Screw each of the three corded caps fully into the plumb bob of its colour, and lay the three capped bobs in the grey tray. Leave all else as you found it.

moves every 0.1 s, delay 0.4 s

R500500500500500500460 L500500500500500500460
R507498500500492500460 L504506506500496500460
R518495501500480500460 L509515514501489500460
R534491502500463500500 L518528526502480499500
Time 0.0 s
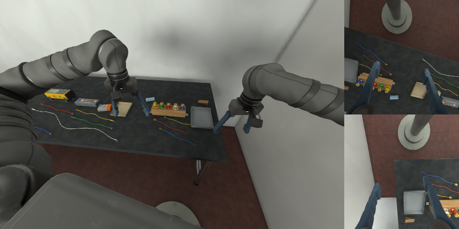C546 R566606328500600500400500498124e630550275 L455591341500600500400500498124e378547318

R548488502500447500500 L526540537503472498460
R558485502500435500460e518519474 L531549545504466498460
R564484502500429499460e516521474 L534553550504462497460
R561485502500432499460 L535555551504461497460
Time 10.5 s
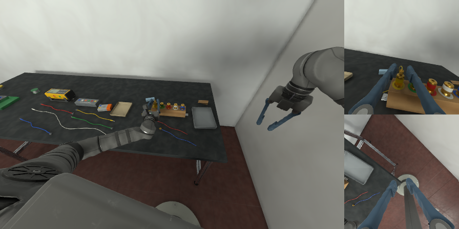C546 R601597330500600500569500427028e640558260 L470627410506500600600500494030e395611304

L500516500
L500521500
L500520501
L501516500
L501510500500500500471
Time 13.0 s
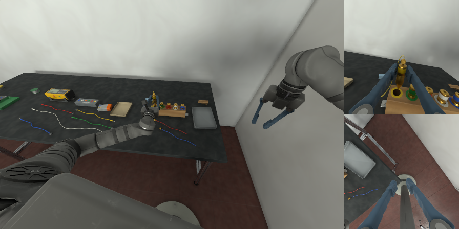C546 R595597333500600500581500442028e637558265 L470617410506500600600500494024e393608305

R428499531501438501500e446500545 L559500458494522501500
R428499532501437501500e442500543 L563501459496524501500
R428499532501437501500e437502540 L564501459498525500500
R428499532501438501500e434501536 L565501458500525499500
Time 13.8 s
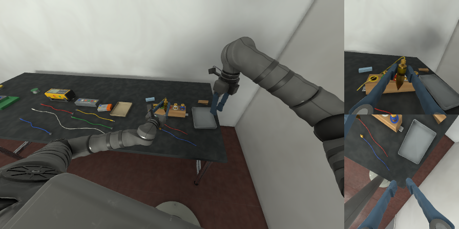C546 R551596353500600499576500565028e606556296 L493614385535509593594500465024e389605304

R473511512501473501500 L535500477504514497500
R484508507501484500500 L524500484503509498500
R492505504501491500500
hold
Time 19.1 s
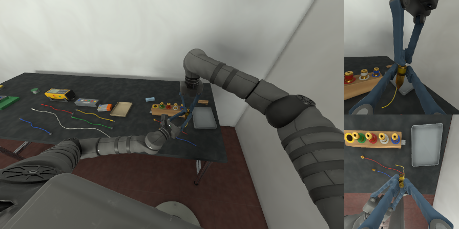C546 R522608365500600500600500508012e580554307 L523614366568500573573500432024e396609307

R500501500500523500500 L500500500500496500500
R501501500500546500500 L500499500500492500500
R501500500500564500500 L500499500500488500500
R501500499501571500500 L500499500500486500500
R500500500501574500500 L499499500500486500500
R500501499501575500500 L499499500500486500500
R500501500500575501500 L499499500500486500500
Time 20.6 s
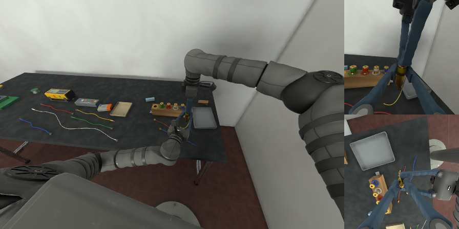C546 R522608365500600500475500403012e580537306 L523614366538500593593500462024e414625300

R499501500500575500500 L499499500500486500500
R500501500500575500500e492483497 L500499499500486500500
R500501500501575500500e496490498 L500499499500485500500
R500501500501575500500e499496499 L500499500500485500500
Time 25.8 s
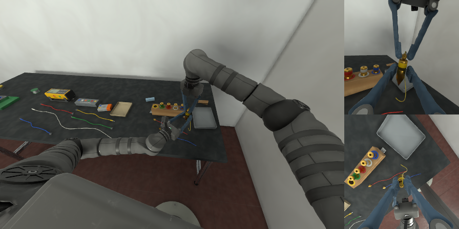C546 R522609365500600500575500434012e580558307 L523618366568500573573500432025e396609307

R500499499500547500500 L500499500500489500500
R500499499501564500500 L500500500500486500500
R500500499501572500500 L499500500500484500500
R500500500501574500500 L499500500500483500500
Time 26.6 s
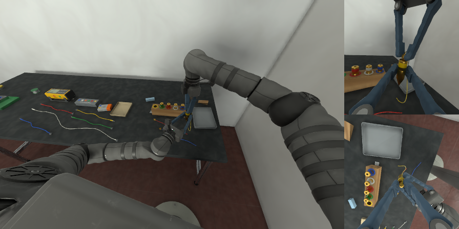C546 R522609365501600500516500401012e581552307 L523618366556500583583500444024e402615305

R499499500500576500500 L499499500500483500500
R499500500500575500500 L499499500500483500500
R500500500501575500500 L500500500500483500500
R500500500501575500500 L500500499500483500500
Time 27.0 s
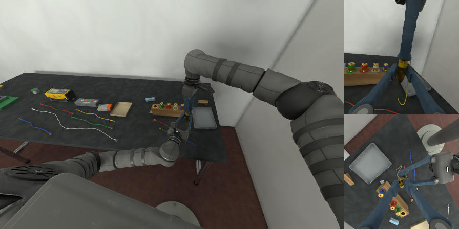C546 R522609365500600500438500421012e581544306 L523618366539500592592500461024e413624299

R500500500501576500500 L500499499500483501500
R500500500500576500500 L500499499499483501500
R499500500500576500500 L499499499499483501500
R499500500500575500500 L499499500500483500500
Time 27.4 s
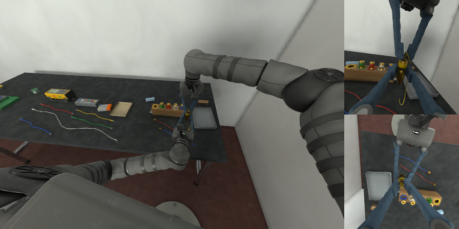C546 R522609365500600500400500492012e580536305 L522618367522500598598500478024e425632294

R500500500501575500500 L500499500500483500500
R500500501501575500500e484473494 L500499500500483500500
R500500500500570500500 L500499499500484500500
R500500500500551500500 L500499499500489500500
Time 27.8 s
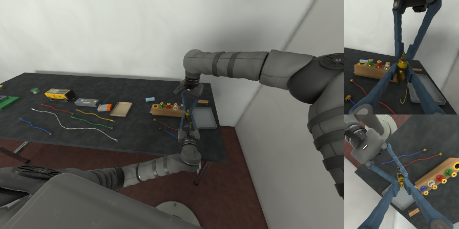C546 R522609365500600499427501568012e577528304 L522618366503500600600500497024e438636287

hold
hold
L500500500
hold
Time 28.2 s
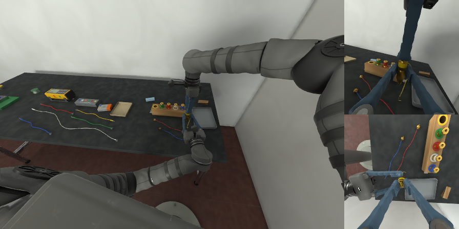C546 R522609365500600500497500600012e573521303 L522618367484500599599500516024e452638282

hold
hold
hold
hold
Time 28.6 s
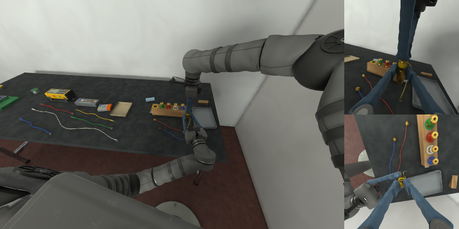C546 R522609365500600500514500599012e571518302 L522618366481500598598500519024e456638281

L500499500500500500510
L500499500500500500506
hold
hold
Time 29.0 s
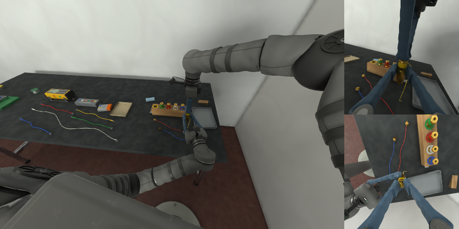C546 R522609365500600500514500599012e571518302 L522618366481500598598500519024e456638281

hold
hold
hold
R500499500500485500500 L500501500500503501500e491499506
R500499500500461500500 L500501500500509500500
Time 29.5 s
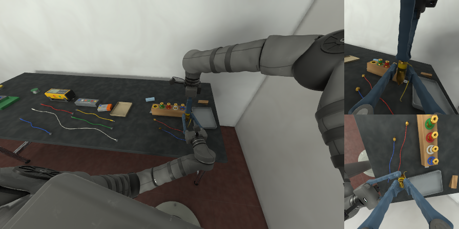C546 R522609365500600500513500599012e571518302 L522618366481500598598500519030e456638281

R500499500500440500500 L500500501500514500500
R500499500500427501500 L501500500500517500500
R500499500500423501500 L501500500500518500500
R501499500500421500500e514525504 L501500500500519500500
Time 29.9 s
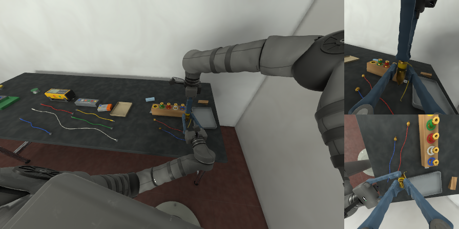C546 R522609365500600500506500600012e571519302 L522618366483500599599500517030e455638282

R501499500500420500500e511524504 L501500500500519500500
R501499500500420500500 L500500499500519500500
R501499500500420500500 L501500499500519500500
R500499500500420500500 L500500499500519500500
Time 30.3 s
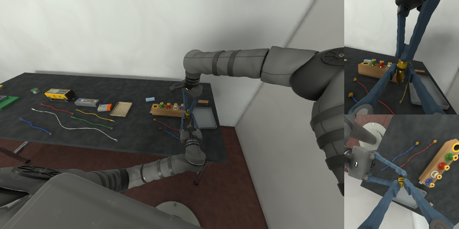C546 R522609365500600500435500576012e576526304 L522618366501500600600500499030e444637286

R500499500500420500500 L501500500500519500500
R500499500500420500500 L501500500500519500500
R501499501501420500500 L501500500500519500500
R501499501501419500500 L501500499500520500500
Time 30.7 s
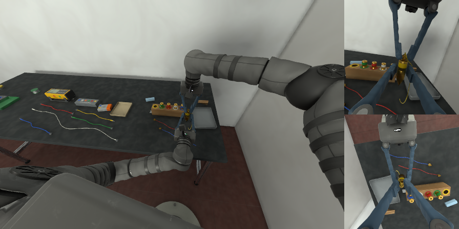C546 R522609365500600500400500498012e580534305 L522618366521500598598500479030e429633292

R500499501501419500500 L500500500500520501500
R500499501500420500500 L500500499500520501500
R500499500500420499500 L500500500500519500500
R500499500500420499500 L500500499500519500500
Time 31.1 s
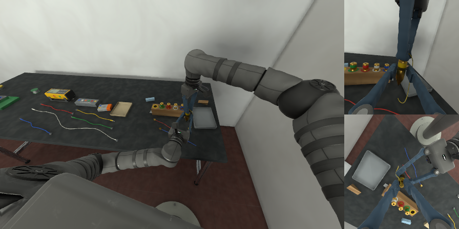C546 R522609365500600500437500422012e582543306 L523618366541500591591500459030e415626298

R500500500501429500500 L500500500500516500500
R500500500500443500500 L500500500500511500470
R500499500500462500500
R500499500
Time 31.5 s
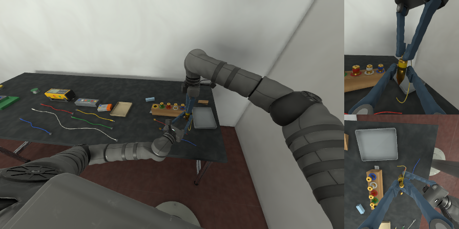C546 R522608365500600500520500402012e581551306 L523618366559500581581500441030e403616304

R500499500500491500500
hold
R500499500500513500500 L499500500500497500500
R500499500500536500500 L499500500500492500500e511510499
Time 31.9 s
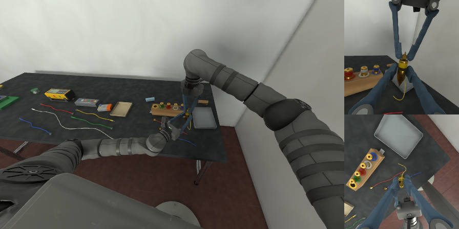C546 R522609365500600500572500431013e580557307 L523618366568500573573500432024e397610306

R500499500500557500500 L499500500500487500500
R501499500500569500500 L499500500500484500500
R501499500500574500500 L499500500499483500500
R500499500500575500500 L499500500500483500500
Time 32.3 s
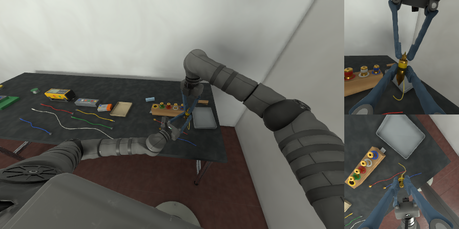C546 R522609365500600500571500430012e580558306 L523618366567500574574500433023e397610306

R500500500500575500500 L499500500500483500500
R500499500501575500500 L499500500500483500500
R500499500501575500500 L499500500500483500500
R500499500501576500500 L499500499500483500500
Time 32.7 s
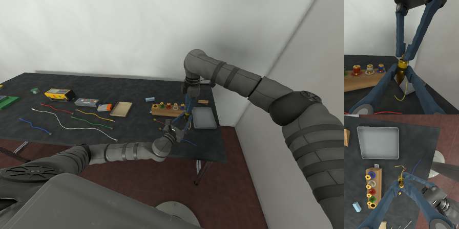C546 R522609365500600500506500400012e581551306 L523618366554500584584500446023e403616304

R500499500500576500500 L500500499500483500500
R500499500500576500500 L499500499499483500500
R500499500500576500500 L499500499499483500500
R500500500501575500500 L499500499500483501500
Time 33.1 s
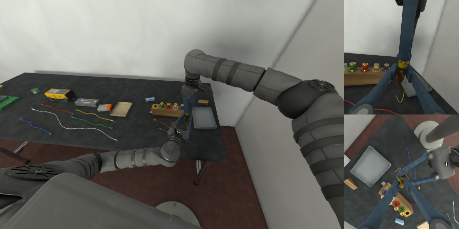C546 R522609365500600500431500428012e581543306 L523618367537500593593500463023e414625299

R500499501501575500500 L499500500500482501500
R500499501501575500500 L500499500500482500500
R500499501501576500500 L500499499500483500500
R499499500501576500500 L500500499500483500500
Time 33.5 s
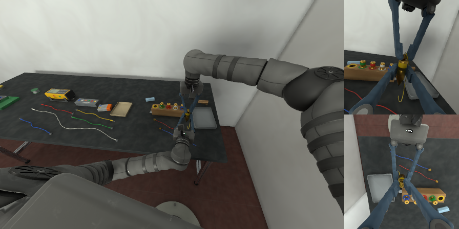C546 R522609365501600499400501502012e580535305 L522618366520500598598500480023e426632293

R499499500501576501500 L500500499500483500500
R499500501501575501500 L500500499500483500500
R500500501501561501500e486479495 L500500499499487500500
R500499501500539500500 L500500499499492500500
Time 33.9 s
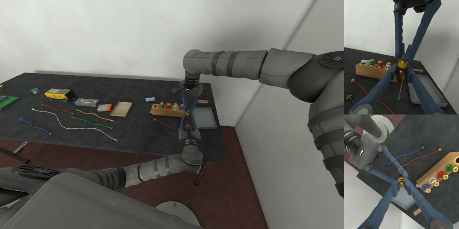C546 R522609365501600500434501575012e577528304 L522618367500500600600500500023e440637287

hold
hold
hold
hold
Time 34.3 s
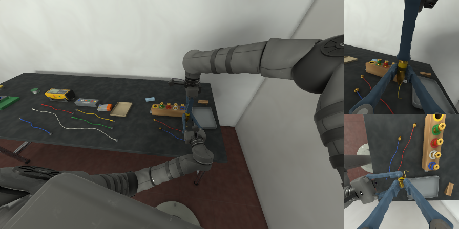C546 R522609365500600500504500600012e572520303 L522618367483500599599500517023e453638282

R500499500501500500500 L501500499500500500510
L501500499500500500506
hold
hold
hold
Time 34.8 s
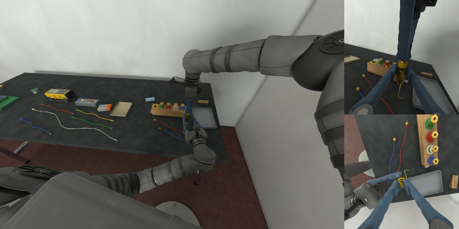C546 R522609365500600499514501599012e571519302 L522618367481500598598500519023e456638282

R500499500500485500500 L500500501500503500500
R500499500500461500500 L500500501500509500500e476499511
R500499500500439500500 L500499501500514500500
R500500499500427500500 L500500500500517500500
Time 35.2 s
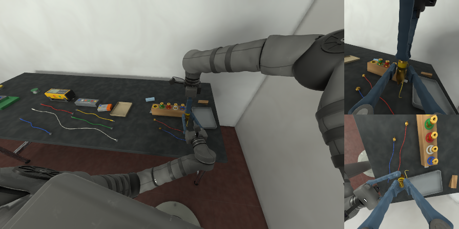C546 R522609365500600500514500599012e571518302 L522618366481500598598500519030e456638281

R500499499500422500500 L500500500500519500500
R501499500500421500500 L501500500500519500500
R500499500500420500500 L500500500500519500500
R501499500500420500500e509526504 L501500499500519500500
